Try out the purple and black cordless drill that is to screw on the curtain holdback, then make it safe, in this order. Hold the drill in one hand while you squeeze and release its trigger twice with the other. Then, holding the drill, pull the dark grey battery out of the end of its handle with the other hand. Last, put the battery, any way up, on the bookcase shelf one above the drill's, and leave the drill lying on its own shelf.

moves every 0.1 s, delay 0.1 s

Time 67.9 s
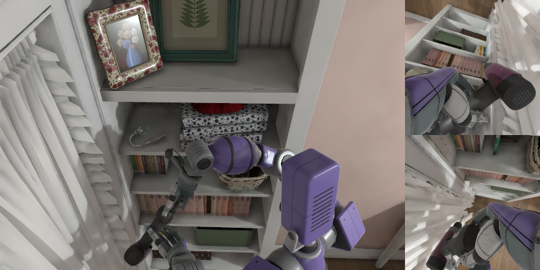C543 R469705384451555432505580560055t515510625i524580625m506580625r490541565e558688419 L460713372430493571469413461036t516477624i521426625m504427626r488423621e510725269

Rr500500497
Rt504548485i498474495m499476493r500500497
Rm500476492
Rr500500497
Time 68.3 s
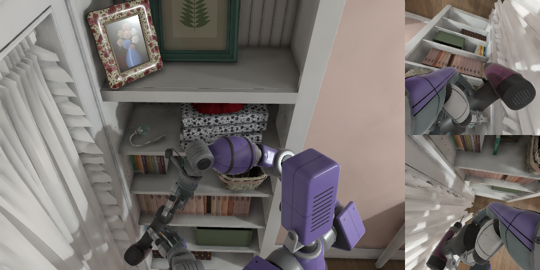C543 R469705384451555432505580560053t516511625i524579625m506580625r490541561e558688419 L460713372430493571469413461036t516477624i521426625m504427626r488423621e510724269

hold
Rr500501497e499502502
R503498502
R505496505
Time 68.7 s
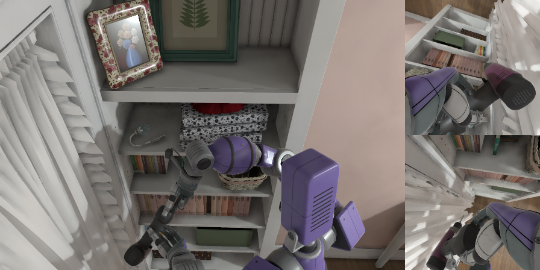C543 R469705384452555432505580560053t516511625i525579626m507579625r490541558e558688420 L460714373430493571469413461036t516477624i521426625m504427626r488423621e510725269

R508492507t504548484i497475494r500501498
R510492510
R511491511 L497502497
R511490513 L494504495
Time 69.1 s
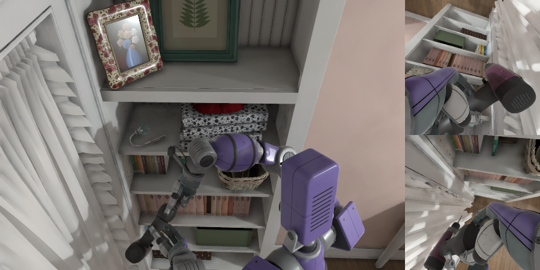C543 R472703386452555432505580560053t516511625i525580626m507580625r490542556e560687422 L460713373430492571469413461036t514477624i521426625m504426626r487422621e510725269

R511490512 L493504494
R508493506 L496502495
R505495503 L498501497
hold
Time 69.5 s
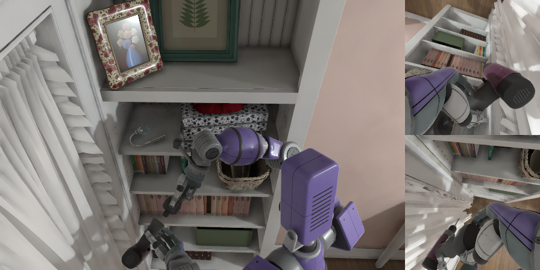C543 R475700390451555432505580560053t516511625i524580626m507580625r490542556e563685425 L458715371430493571469413461036t517477624i521426625m504427626r488424621e511726268

L500499500
Lt496459482i499530490r501506499
R501500501501499500500
R501500503502498499500
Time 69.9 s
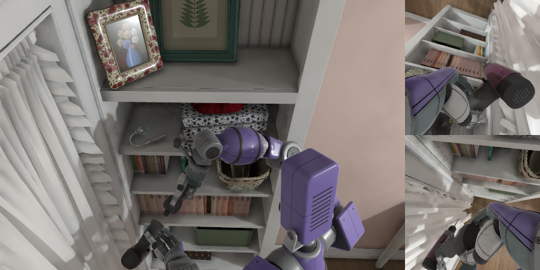C543 R475700390452555432505579561053t516511625i524580626m507580625r490542556e563685425 L458715371430493571469413461036t517477624i520426625m504427626r488424621e511726268

R501501506504496499500
R500504511508493499500
R501507516510491498500
R501507518512490497500
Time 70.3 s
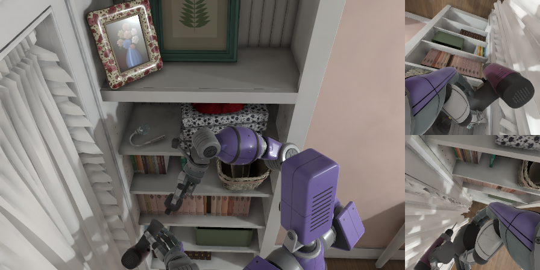C543 R476703394460563434501572569053t516511625i524580626m507580625r490542556e561686424 L458715371430493571469413461036t517477624i520426625m504427626r488424621e511726268

R501507518512489497500
R500506517513489498500
R500506518513489498500
R500505518513489497500
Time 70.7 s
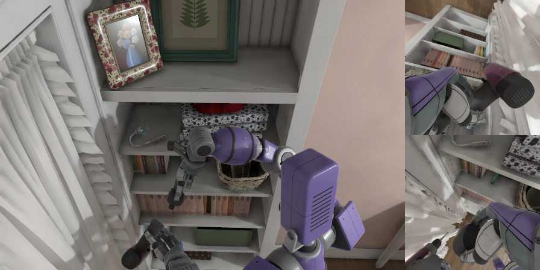C543 R476706403473577442490558581053t516511625i524580626m507580625r490542556e558688421 L458715371430493571469413461036t517477624i520426625m504427626r488424621e511726268

R499505518514488497500 Lt495459482
R499504517515488498500
R499505516515489498500
R499504516515490497500
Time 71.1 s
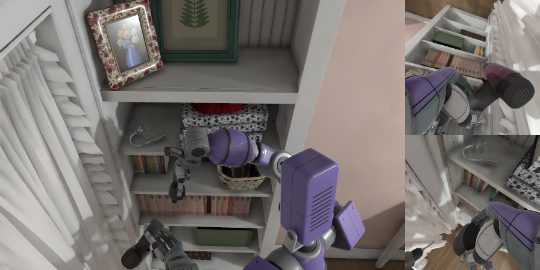C543 R476709411486589456477540589053t516511625i524580626m507580625r490542556e556690419 L458715371430493571469413461036t517477624i520426625m504427626r488424621e511726268

R499504516515489496500
R499504514515489496500
R498504513515489497500
R499504512515489496500e497504501 Le500500499
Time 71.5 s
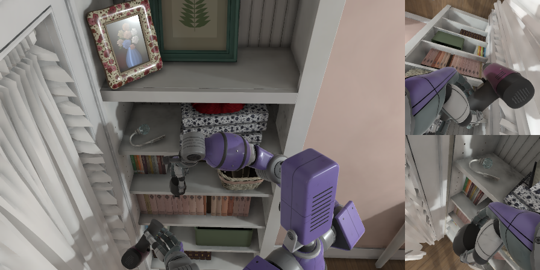C543 R475711418496597476464522591053t516511625i524580626m507580625r490542556e554691416 L458715371430493571469413461036t517477624i520426625m504427626r488424621e511726268

R499504512515490495500e496506501
R498504511515490495500 Lt494459482
R498504510515490496500
R499502508515491495500e500501502 Le500500499
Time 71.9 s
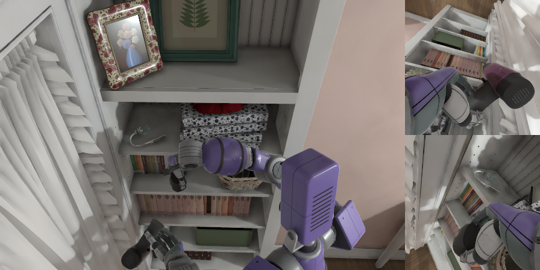C543 R475713424506600498451504587053t516511625i524580626m507580625r490542556e553692417 L458715371430493571469413461036t516477624i520426625m504427626r488424621e511726268

R500501508515491495500e499502502
R499502507515490494500e499503503
R498501506515490494500e498502501
R498501505515491494500t505547484r500501500
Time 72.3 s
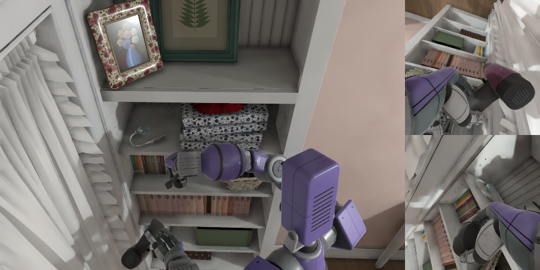C543 R474714428513597522439490578053t516511625i524580626m507580625r490542556e553693418 L458715371430493571469413461036t516477624i520426625m504427626r488424622e511726268

R499500504515491494500
R500499504515491493500e499501501
R500498503515492493500e499503502
R499498502515492493500e499504503
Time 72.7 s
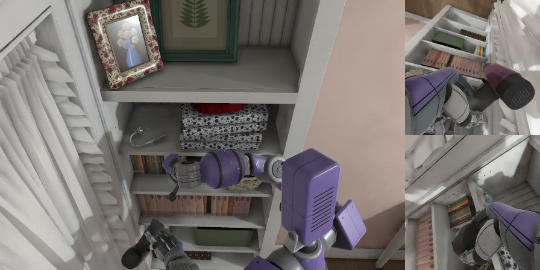C543 R474714431518587546427480566053t517511624i524580626m507580625r490543556e552693418 L458715371430493571469413461036t516477624i520426625m504427626r488424622e511726268

R500497502515492493500
R500496502515492493500
R500496502515492492500e500501502
R500496501515493492500e499503503
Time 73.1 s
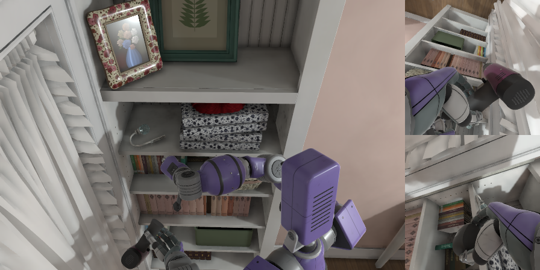C543 R473712432519572567418475551053t517511624i524580626m507579625r490543556e552694418 L458715371430493571469413461036t516477624i520426625m504427626r488424622e511726268

R500495502516493493500e499501503
R500494502516493493500e501501505
R500494503516494492500e501502505
R500494503516494492500e500501504
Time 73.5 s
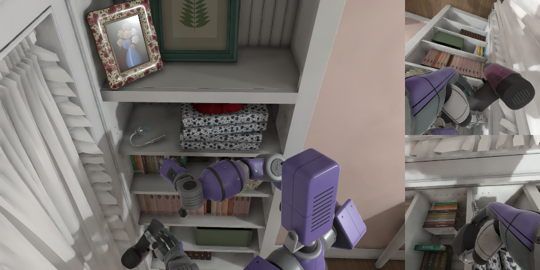C543 R473709434519551584410474536053t517511624i524580626m507579625r490543556e552694420 L458715371430493571469413461036t516477624i520426625m504427626r488424622e511726268

R500493504516495493500e499502505
R500492504516496493500e501501504 Lt494459482i501530490r500506499
R499493504516496492500e500502504
R499494504517496491500e500502505
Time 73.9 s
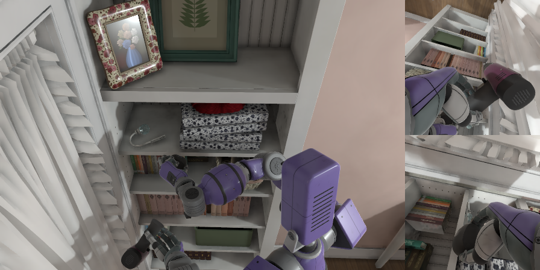C543 R472705436517527595405478523053t517511624i524580626m507579625r490543556e552695422 L458715371430493571469413461036t515477624i522426625m504427626r488423622e511726268

R498494504516497491500e499502503
R497494504516498490500e498503502 Li498528491
R496494504515498490500e497504502
R495496503514499489500e497504500
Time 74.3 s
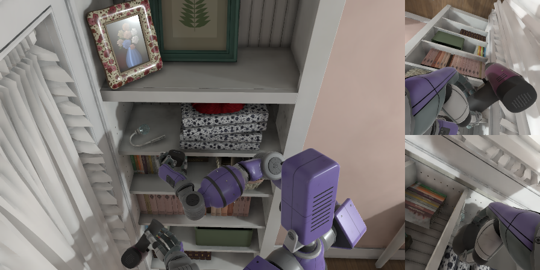C543 R471702438515502599402487515053t517511624i524580626m507579625r490543556e551697424 L458715371430493571469413461036t514477624i523426625m505427626r488423622e511726268

R495495503513499489500t502547485i497474494e499498494
R496496502510500491500e503491486
R498494501507500493500e506486481
R500496500504500496500e506490488
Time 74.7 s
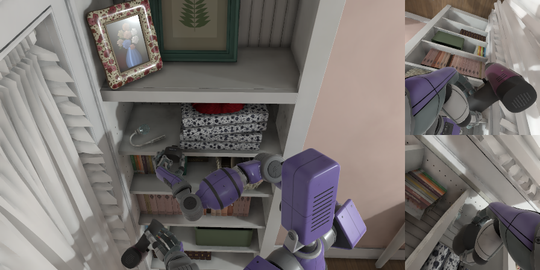C543 R469699439514484598401499514053t517511624i524580626m507579625r490543556e553693418 L458715371430493571469413461036t514477624i523427625m505427626r488423622e511726268

Lt497459483
hold
hold
hold
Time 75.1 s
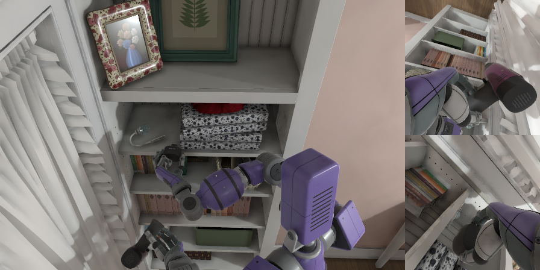C543 R469699439514482597401500514053t517511624i524580626m507579625r490543556e553693417 L458715371430493571469413461036t514478624i523427625m505427626r488423622e511726268

hold
R501499500
R501499500
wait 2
R498500508t501547485
R495502517 Lt498459483i498529490
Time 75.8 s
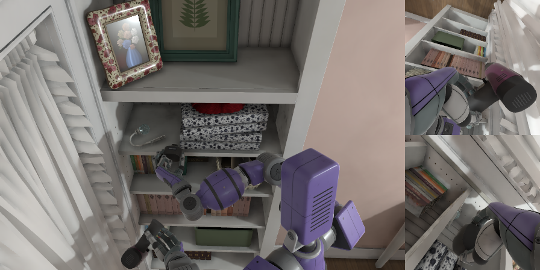C543 R468699440514482598401500514053t516511624i524579626m507579625r490543556e553693418 L458715370430493571469413461036t515478624i523427625m505427626r488423622e511726268

R492503524
R489503527
R489504528
R492505528
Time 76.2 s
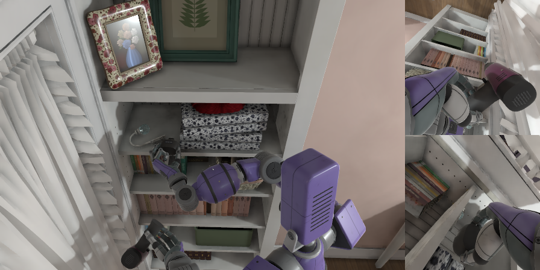C543 R464700451514483597401500514053t515511624i524579626m507580625r490543556e551696422 L458715371430493571469413461036t515478624i523427625m505427626r488423622e511726268

R496505526
R498505522
R500504512
R501501504
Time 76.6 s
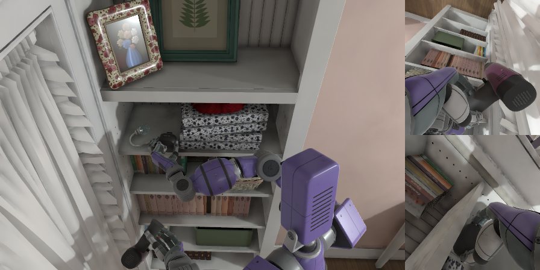C543 R462703460514483597401500514053t515511624i524579626m507580625r490543556e551698426 L458715371430493571469413461036t515478624i523427625m505427626r488423622e511726268

hold
hold
hold
R500501500
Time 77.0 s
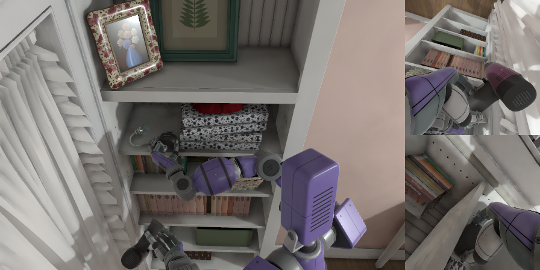C543 R462703460514482597401500514053t515511624i524579626m507580625r490543556e551698426 L458715371430493571469413461036t515478624i523427625m505427626r488423622e511726268

R500503500
R501503500e498504504
R501503500e499504505
R501503500e499503503
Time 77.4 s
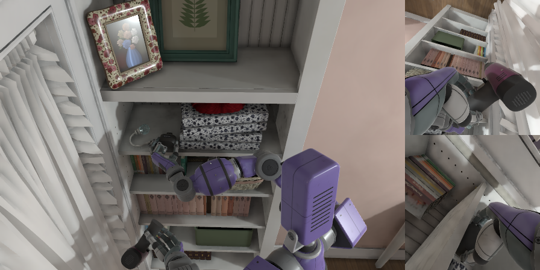C543 R462704460514483597401500514053t515511624i524579626m507580625r490543556e551699427 L458715370430493571469413461036t515478624i523427625m505427626r488423622e511726268

R501504500t504547485e499503503
R500499500e500499499 Lt498459483r501508498
hold
hold
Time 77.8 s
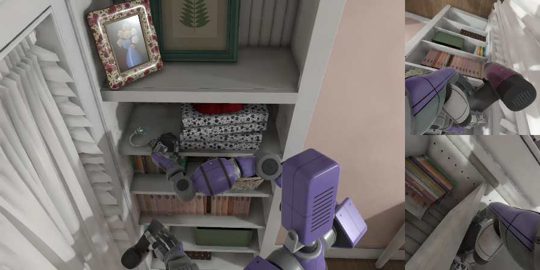C543 R462704461514483597401500514053t515511624i524579626m506580625r490543556e551699428 L458715371430493571469413461036t516478624i523427625m505427626r489424621e511726268

hold
hold
hold
R501500499t503535492i498482496m499483495
Rt501510499i500495499m500495499
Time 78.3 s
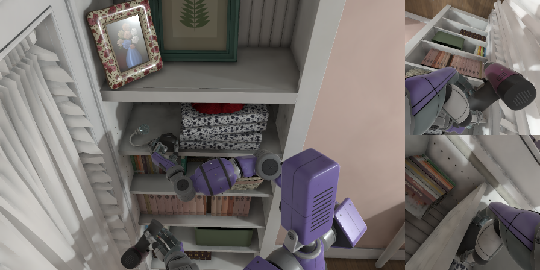C543 R462704460514482597401500514053t515511624i524580626m506580625r490543556e551699428 L458715371430493571469413461036t516478624i523427625m505427626r489424621e511726268

Rt500499500i500501500m500501500
Rt500499500i500501500
Rt500499500i500502500m500502500
Rt500499500i500502500m500502500
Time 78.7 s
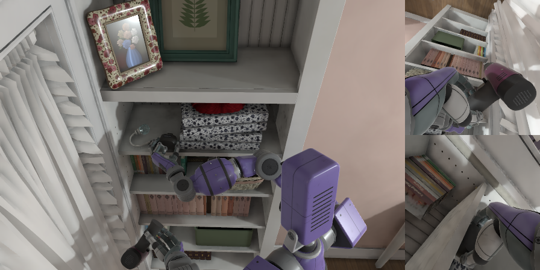C543 R462704460514482597401500514059t515508624i524582625m506582625r490543556e551699428 L458715371430493571469413461036t516478624i523427625m505427626r489424621e511726268

Rt500495499i500506500m500506500r500499502
Rt500492499i500509500m500509500r500499505
Rt500493500i500506500m500506500r500499505
Ri500501500m500501500r500499505
R502499497i500499500m500499500r500499505 L501499501500500500500
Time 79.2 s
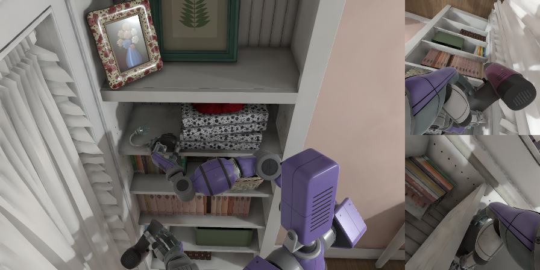C543 R462704460514482598401500514070t515505624i524590625m506590625r490542561e551699427 L457715371430493571469413461036t516478624i523427625m505427626r489424621e511726268

R501498487t500496500r500498504 L497503508502500498500
R500496475500500501500r500499503 L493508516504499496500
R502493464499499506500e496500487 L491512520505498494500
R506489458497498512500t500501500e497503494 L491513522506498494500
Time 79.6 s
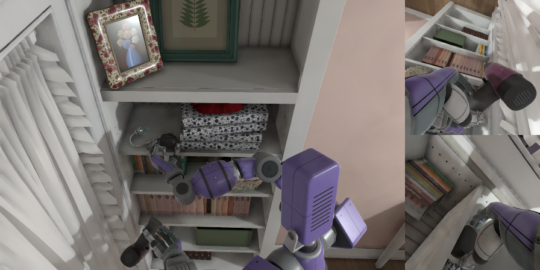C543 R462703453514483598401498514072t515502625i524589625m506589625r490540566e549699423 L455718375428494570465417456036t516478624i523427625m505427626r489424621e506725270

R513481460495497515500t500503500e498501499 L491513524507499493500
R518475464493497514500e505493498 L491513525507499493500
R521470469492497513500e512482492 L491512524506498493500
R523468473491497512500 L492511522507498493500
